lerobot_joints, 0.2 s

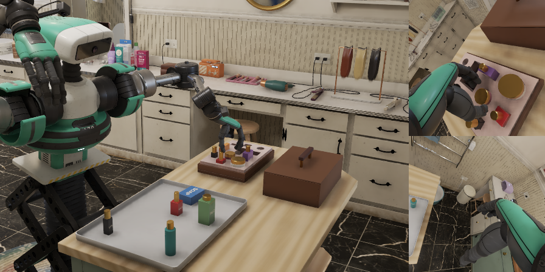R joints 134 62 -71 90 -98 111 -145, 464 -354 429, 0 0 -100, 98 -21 0, 96, tips 15 -12 123, 21 106 124, 4 106 125, -13 107 122, -28 104 102. L joints 125 82 -116 128 58 -103 111, 424 391 85, 0 0 -100, -34 -94 -1, 46, tips 15 -16 124, 24 -77 125, 6 -77 126, -10 -41 61, -22 -40 55. Torso joints 211. Base. Camera 1370 -953 691, -59 74 -32, 78 63 1
{"right_j1.pos": 134.0, "right_j2.pos": 61.9, "right_j3.pos": -70.8, "right_j4.pos": 89.7, "right_j5.pos": -97.9, "right_j6.pos": 110.9, "right_j7.pos": -145.1, "right_grip.pos": 100, "right_thumb_x.pos": 15.0, "right_thumb_y.pos": -12.0, "right_thumb_z.pos": 123.1, "right_index_x.pos": 21.1, "right_index_y.pos": 105.6, "right_index_z.pos": 124.2, "right_middle_x.pos": 4.0, "right_middle_y.pos": 106.3, "right_middle_z.pos": 125.3, "right_ring_x.pos": -12.5, "right_ring_y.pos": 106.7, "right_ring_z.pos": 121.6, "right_little_x.pos": -28.1, "right_little_y.pos": 104.4, "right_little_z.pos": 102.2, "left_j1.pos": 125.4, "left_j2.pos": 82.4, "left_j3.pos": -115.5, "left_j4.pos": 128.0, "left_j5.pos": 58.4, "left_j6.pos": -103.2, "left_j7.pos": 111.2, "left_grip.pos": 48, "left_thumb_x.pos": 14.6, "left_thumb_y.pos": -16.4, "left_thumb_z.pos": 124.4, "left_index_x.pos": 23.6, "left_index_y.pos": -76.9, "left_index_z.pos": 125.4, "left_middle_x.pos": 5.9, "left_middle_y.pos": -77.4, "left_middle_z.pos": 125.7, "left_ring_x.pos": -10.1, "left_ring_y.pos": -41.1, "left_ring_z.pos": 60.6, "left_little_x.pos": -21.5, "left_little_y.pos": -39.7, "left_little_z.pos": 54.8, "t1.pos": 210.5, "forward.pos": 0.0, "left.pos": 0.0, "turn_left.pos": 0.0}

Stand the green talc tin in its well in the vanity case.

{"right_j1.pos": 134.0, "right_j2.pos": 61.9, "right_j3.pos": -70.8, "right_j4.pos": 89.6, "right_j5.pos": -97.9, "right_j6.pos": 110.8, "right_j7.pos": -145.1, "right_grip.pos": 100, "right_thumb_x.pos": 14.9, "right_thumb_y.pos": -12.0, "right_thumb_z.pos": 123.1, "right_index_x.pos": 21.1, "right_index_y.pos": 105.6, "right_index_z.pos": 124.3, "right_middle_x.pos": 3.9, "right_middle_y.pos": 106.3, "right_middle_z.pos": 125.3, "right_ring_x.pos": -12.6, "right_ring_y.pos": 106.7, "right_ring_z.pos": 121.6, "right_little_x.pos": -28.2, "right_little_y.pos": 104.3, "right_little_z.pos": 102.2, "left_j1.pos": 127.4, "left_j2.pos": 77.6, "left_j3.pos": -111.3, "left_j4.pos": 127.1, "left_j5.pos": 63.2, "left_j6.pos": -105.3, "left_j7.pos": 108.7, "left_grip.pos": 53, "left_thumb_x.pos": 14.6, "left_thumb_y.pos": -13.4, "left_thumb_z.pos": 124.4, "left_index_x.pos": 23.6, "left_index_y.pos": -79.9, "left_index_z.pos": 125.4, "left_middle_x.pos": 5.9, "left_middle_y.pos": -80.4, "left_middle_z.pos": 125.7, "left_ring_x.pos": -10.1, "left_ring_y.pos": -39.1, "left_ring_z.pos": 64.6, "left_little_x.pos": -20.5, "left_little_y.pos": -38.7, "left_little_z.pos": 57.8, "t1.pos": 210.6, "forward.pos": 0.0, "left.pos": 0.0, "turn_left.pos": 0.0}
